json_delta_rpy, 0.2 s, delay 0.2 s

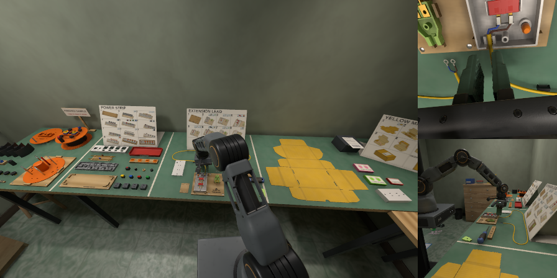R 551 152 52, -11 -12 -99, 8 99 -13, 14. Base. Camera 24 162 745, 75 -4 -66, -6 -100 0

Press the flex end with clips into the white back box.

{"arm": {"position": {"x": -11.9, "y": -0.2, "z": 0.0}, "rotation": {"roll": -8.5, "pitch": 6.1, "yaw": 1.3}}}
